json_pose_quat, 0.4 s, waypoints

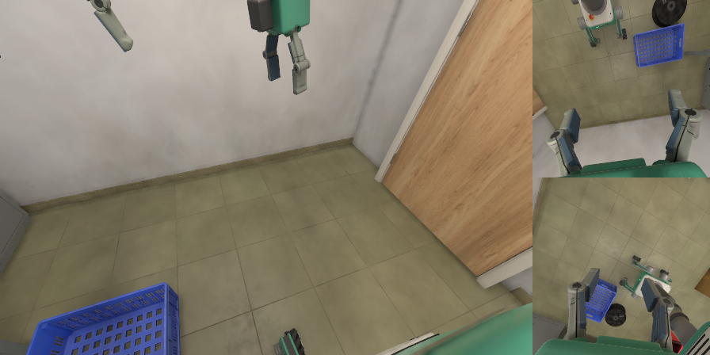R 489 -195 1084, 4 -16 -99, -97 -25 0, 65. L 462 105 1156, 0 0 -100, 0 100 0, 116. Base. Camera 120 -28 1226, 68 -24 -70, -33 -94 0
{"right": {"position": [0.489, -0.195, 1.084], "rotation": [0.052, 0.787, -0.612, 0.067], "gripper": 0.065}, "left": {"position": [0.462, 0.105, 1.156], "rotation": [0.000, 0.000, -1.000, -0.001], "gripper": 0.116}, "base": [0.000, 0.000, 0.000]}

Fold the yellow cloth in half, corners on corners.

{"right": {"rotation": [0.052, 0.787, -0.612, 0.066]}, "base": [0.122, -0.005, -0.001]}
